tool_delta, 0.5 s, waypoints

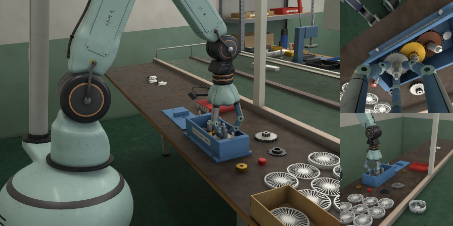R 137 397 945, 0 100 0, 63 0 78, 29, tips 0 -23 146, 20 11 147, -19 11 147. Camera 466, -2 33 94, 100 7 0

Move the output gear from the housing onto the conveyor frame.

R500500500500500500477t500507500i493496499m508495498
